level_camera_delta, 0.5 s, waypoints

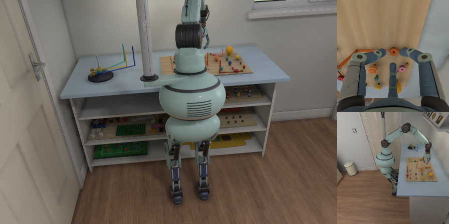R 200 664 1861, -1 100 0, 43 0 90, 36, tips 0 -26 146, 23 13 147, -22 13 146. Base. Camera 1536, -3 54 84, 100 5 0

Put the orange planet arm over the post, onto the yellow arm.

R521516507500499500501t500500500i500501500m500500500
